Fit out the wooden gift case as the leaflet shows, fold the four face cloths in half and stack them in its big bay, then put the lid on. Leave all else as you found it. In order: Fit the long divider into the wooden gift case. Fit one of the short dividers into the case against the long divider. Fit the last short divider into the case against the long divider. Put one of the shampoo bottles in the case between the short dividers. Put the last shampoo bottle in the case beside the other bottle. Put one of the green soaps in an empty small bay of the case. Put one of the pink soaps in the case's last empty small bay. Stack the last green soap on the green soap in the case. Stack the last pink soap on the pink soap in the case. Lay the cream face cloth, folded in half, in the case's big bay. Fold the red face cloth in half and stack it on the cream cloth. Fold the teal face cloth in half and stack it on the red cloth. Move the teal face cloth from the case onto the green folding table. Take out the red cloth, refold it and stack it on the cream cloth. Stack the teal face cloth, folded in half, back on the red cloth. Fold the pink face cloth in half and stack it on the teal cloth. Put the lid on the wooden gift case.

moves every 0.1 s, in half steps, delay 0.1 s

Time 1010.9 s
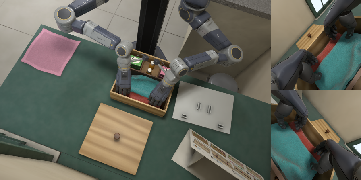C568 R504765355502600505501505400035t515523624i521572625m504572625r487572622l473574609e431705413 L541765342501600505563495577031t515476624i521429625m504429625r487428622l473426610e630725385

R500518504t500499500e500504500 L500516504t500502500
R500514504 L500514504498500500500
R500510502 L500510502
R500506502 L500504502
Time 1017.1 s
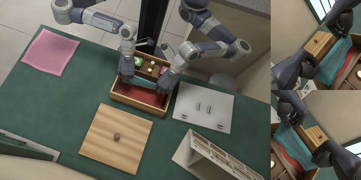C568 R506738360500600500501500400000t516538625i524553626m504551627r487547622l473549610e431690414 L545738347500600500563500578000t517456621i521440625m504443624r488446622l473444610e634712385

R502462500 L502462502e502472496
R502468502 L502468500
R502476502 L500476500
R500486502 L500486502
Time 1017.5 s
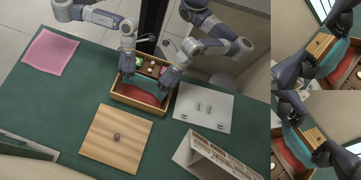C568 R507731360500600500501500400000t516538625i524553626m504551627r487547622l473549610e432687414 L546731347500600500563500578000t517456621i521440625m504443624r488446622l473444610e634707384

hold
hold
hold
hold
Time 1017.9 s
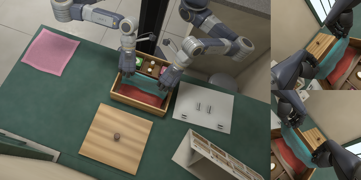C568 R507731360500600500501500400000t516538625i524553626m504551627r487547622l473549610e432687414 L546731347500600500563500578000t517456621i521440625m504443624r488446622l473444610e634707384

hold
hold
hold
hold
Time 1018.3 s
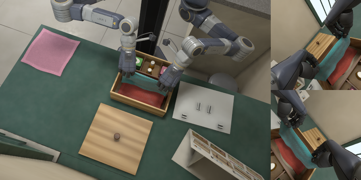C568 R507731360500600500501500400000t516538625i524553626m504551627r487547622l473549610e432687414 L546731347500600500563500578000t517456621i521440625m504443624r488446622l473444610e634707384

hold
L500498502498500500500
hold
hold
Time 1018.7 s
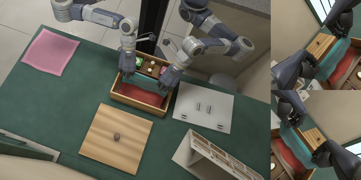C568 R507731360500600500501500400000t516538625i524553626m504551627r487547622l473549610e432687414 L546731346500600500563500578000t517456621i521440625m504443624r488446622l473444610e634707384

hold
hold
hold
hold
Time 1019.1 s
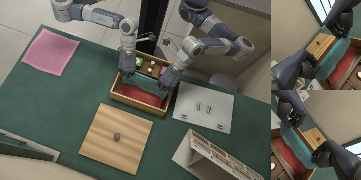C568 R507731360500600500501500400000t516538625i524553626m504551627r487547622l473549610e432687414 L546731346500600500563500578000t517456621i521440625m504443624r488446622l473444610e634707384

hold
hold
hold
hold
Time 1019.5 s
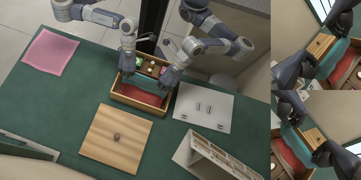C568 R507731360500600500501500400000t516538625i524553626m504551627r487547622l473549610e432687414 L546731346500600500563500578000t517456621i521440625m504443624r488446622l473444610e634707384

hold
hold
hold
hold
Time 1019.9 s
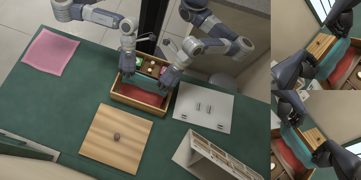C568 R507731360500600500501500400000t516538625i524553626m504551627r487547622l473549610e432687414 L546731346500600500563500578000t517456621i521440625m504443624r488446622l473444610e634707384

hold
hold
hold
hold
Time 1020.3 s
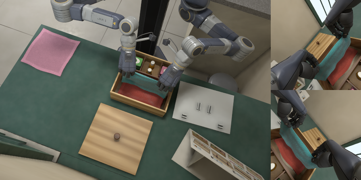C568 R507731360500600500501500400000t516538625i524553626m504551627r487547622l473549610e432687414 L546731346500600500563500578000t517456621i521440625m504443624r488446622l473444610e634707384

hold
hold
hold
hold
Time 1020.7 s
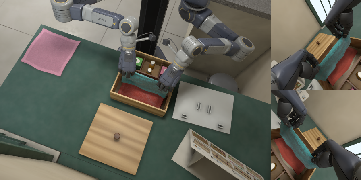C568 R507731360500600500501500400000t516538625i524553626m504551627r487547622l473549610e432687414 L546731346500600500563500578000t517456621i521440625m504443624r488446622l473444610e634707384

hold
R501504506 L499504506
R503508510 L501508512
R504514517 L504514517
R504516519 L506516519
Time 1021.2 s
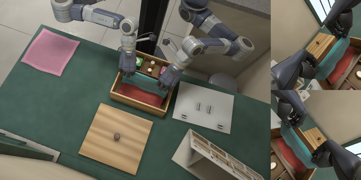C568 R508733362500600500501500400000t516538625i524553626m504551627r487547622l473549610e432688413 L546733348500600499563500578000t517456621i521440625m504443624r488446622l473444610e635708386

R504520521 L506520521
R506522523 L506520521
R508520523e498502500 L506520523500502500500
R507516525 L507518525
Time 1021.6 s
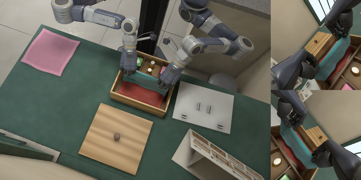C568 R509738366500600500501500400000t516538625i524553626m504551627r487547622l473549610e432689413 L548738352500600500563500577000t517456621i521440625m504443624r488446622l473444610e637712389

R507514527 L507514527
R509512529 L507510529
R509512529 L509512529
R507512527 L509512527e510504517
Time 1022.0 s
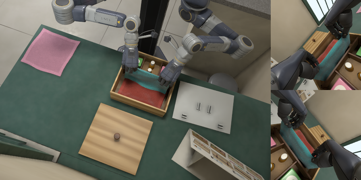C568 R511741372500600500501500400000t516538625i524553626m504551627r487547622l473549610e433690413 L550741358500600499564501577000t517456621i521440625m504443624r488446622l473444610e640715392

R507516525 L507514525e512504517
R506518523 L506518521
R502522514 L503522512
R500524504 L500524504
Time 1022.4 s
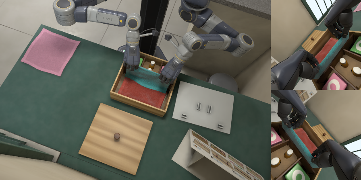C568 R512745376500600500501500400000t516538625i524553626m504551627r487547622l473549610e433691412 L551745362500600499564501577000t517456621i521440625m504443624r488446622l473444610e642717396

R497520494498500500500e498508500 L497520494
R494516483e498502502 L494516485498500500500
R490514479496500502500 L492514479496500502500
R490514479 L490514477496500502500
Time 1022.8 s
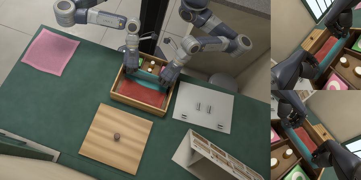C568 R511749372499600498501498400000t516538625i524553627m504551627r487547622l473549610e433693412 L550749359499600498564502577000t517456621i521440625m504443624r488446622l473444610e641720396

R490514479496500502500 L490514479494500501500
R490516479494500501500 L490516481492500501500
R492518481492500503500 L492516481492500503500
R492518481492500503500 L492516481494500503500t500488495
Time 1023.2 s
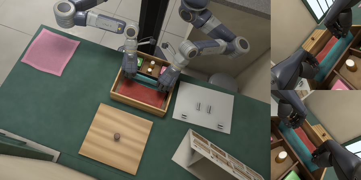C568 R509753367498600494501494400000t516538625i524553627m504551627r487547622l473549610e433695412 L548753353498600494564506577000t517456621i521440625m504443624r488446622l473444610e640723396

R492516481492500501500 L492516481494500503500
R490516481492500501500 L490518481492500503500
R490518481492500503500 L492518479492500501500i499513496
R492518481494500503500e502506498 L492518481492500501500t500488495e496512500
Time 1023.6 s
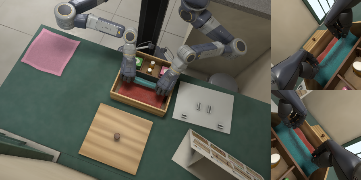C568 R507757362496599489501489401000t516538625i524553627m504551627r487547622l473549610e432698412 L546757348496599489564511576000t517456621i521440625m504443624r488446622l473444610e638727396

R492518481492500503500e502506498 L492518481492500503500m500505498e496514504
R492518481490500503500e500510498 L494518481491500505500t500487495r500501500e495522510
R492520483490500503500e502514498 L494518483489500505500e495524511
R494520483490500503500e502514498 L492518483490500503500l500501500e493522507
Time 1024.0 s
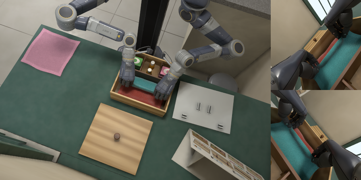C568 R506761357494598482502482402000t516538625i524553627m504551627r487547622l473549610e433700411 L545761344493598482563518575000t517456621i521440626m504443624r488447622l473444610e638731398

R494518483490500503500 L492518481490500503500i499514495e495522508
R492518483490500503500 L492518483490500503500e491524507
R492516483490500503500 L494516485489498505500t501487494m500506498e493524511
R494510485487500505500 L494510485487498505500
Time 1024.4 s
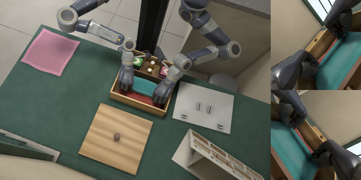C568 R504765353491596475502475403000t516538625i524553627m504551627r487547622l473549610e434703411 L543765339491596475562525574000t517456621i520440626m504443625r488447622l473445610e636736400

R495500489485500506500 L495500487483500504500
R495494491483500506500 L495492491481500506500r500501500
R497490494483500504500 L497490494483500506500
R496492496488500503500 L498492496489500505500
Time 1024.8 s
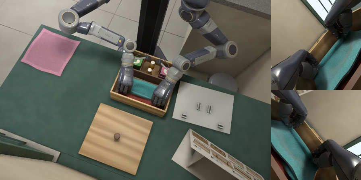C568 R503764350487592464504464407000t516538625i524553627m504552627r487547622l473549610e434705410 L542764336487592464561536570000t517456621i520440626m503443625r488448622l473445610e635741404

R498494500494500501500 L498494498494500501500
hold
hold
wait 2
R500492504502500500500 L501492506504500500500
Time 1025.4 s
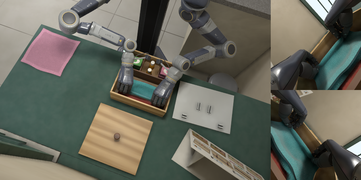C568 R503764349487591462504462408000t516538625i524553627m504552628r487547622l473549610e434705410 L542764335487591461561538569000t517456621i520440626m503443625r488448622l473445610e635742405

R501486508506500499500 L503484510508500499500
R503478512513500495500e494478501 L503478512513500495500
R502472516515500494500e493470505 L504474517515500494500e502476478
R502468516517500494500 L506468519517500494500e506452464
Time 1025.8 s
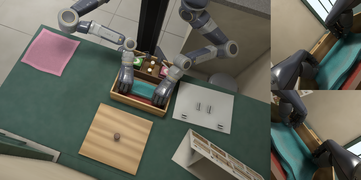C568 R504760351489594468503468405000t516538625i524553627m504552627r487547622l473549610e434701411 L542761337489594468561532572000t517456621i520440626m503443625r488448622l473445610e636737401

R504468519519500494500 L504466519519500494500
R506466519517500496500 L506464519517500494500
R506464519515500496500 L506464519515500494500t501486494
R506464521515500496500 L506466519515500494500
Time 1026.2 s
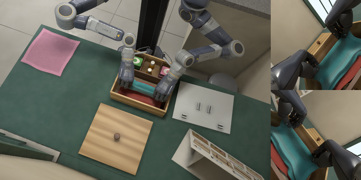C568 R505754355493598480502480402000t516538625i524553627m504551627r487547622l473549610e432696412 L544754342493598480563520575000t517456621i520440626m504444625r488448622l473445610e637726394

R504464521515500496500e497474506 L504466519515500496500l500501500
R504466519515500496500e497476506 L504464519515500496500
R506466519513500495500e495482506 L506464519513500495500
R506466519511500495500e500484504 L506466521511500495500
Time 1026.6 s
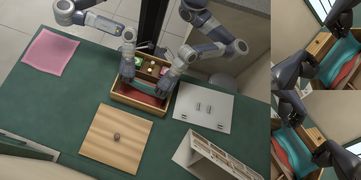C568 R506746359496599491501491400000t516538625i524553627m504551627r487547622l473549610e432691413 L545746346496600491563509577000t517456622i520440626m504444625r488448622l473446610e637719390

R506466519511500495500 L506466521511500495500
R506466521508500497500 L506466521508500497500
R506468523506500499500 L506468521506500499500
R507474525504500498500 L507474525504500498500i500514495
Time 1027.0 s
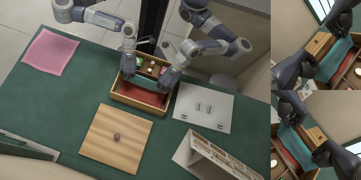C568 R508739363499600497501497400000t516538625i524553627m504551627r487547622l473549610e432688414 L547739350499600497563503577000t517456622i520440626m504444625r488448622l473446610e637713388

R509482529504500498500 L509482529504500498500
R510492533 L510490533e509486511
R510498535 L512498536
R510502535e504492498 L510502533
